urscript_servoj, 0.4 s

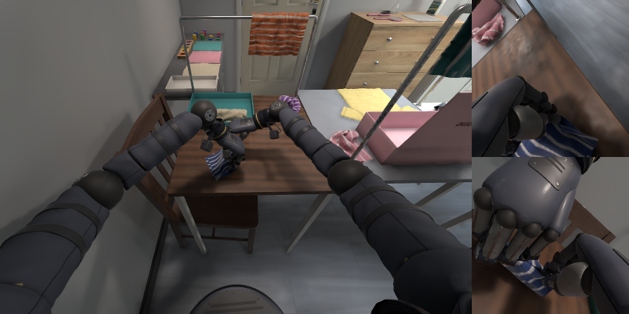R joints 61 14 -49 47 101 -69 -74, 649 -25 836, 2 34 -94, 7 94 34, 0, tips 13 43 125, 21 51 126, 2 51 126, -12 46 122, -27 49 109. L joints 62 13 -61 75 76 -82 -42, 548 -16 837, 1 17 -98, 6 98 17, 0, tips 14 -60 116, 21 -46 121, 2 -58 126, -13 -54 122, -27 -53 109. Torso joints 636. Base. Head -4 48. Camera 129 -6 1345, 67 -5 -74, -7 -100 0
servoj([1.0584, 0.2475, -0.8569, 0.8210, 1.7695, -1.2130, -1.2916]) # right
rq_move(255) # right
set_thumb([0.013, 0.043, 0.125]) # right
set_index([0.021, 0.051, 0.126]) # right
set_middle([0.002, 0.051, 0.126]) # right
set_ring([-0.012, 0.046, 0.122]) # right
set_little([-0.027, 0.049, 0.109]) # right
servoj([1.0905, 0.2232, -1.0692, 1.3041, 1.3180, -1.4225, -0.7247]) # left
rq_move(255) # left
set_thumb([0.014, -0.060, 0.116]) # left
set_index([0.021, -0.046, 0.121]) # left
set_middle([0.002, -0.058, 0.126]) # left
set_ring([-0.013, -0.054, 0.122]) # left
set_little([-0.027, -0.053, 0.109]) # left
set_torso([0.636])
set_base([0.000, 0.000, 0.0000])
set_head([-0.0709, 0.8385])

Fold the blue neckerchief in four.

servoj([1.0046, 0.2734, -0.7818, 0.7592, 1.8412, -1.2526, -1.4344]) # right
set_thumb([0.021, 0.085, 0.100]) # right
set_index([0.019, 0.026, 0.113]) # right
set_middle([0.005, 0.037, 0.119]) # right
servoj([1.0926, 0.1377, -1.1122, 1.2285, 1.2698, -1.4047, -0.7056]) # left
set_thumb([0.019, -0.075, 0.106]) # left
set_index([0.020, -0.035, 0.116]) # left
set_middle([0.005, -0.046, 0.119]) # left
set_ring([-0.013, -0.051, 0.121]) # left
set_base([0.000, 0.000, -0.0001])
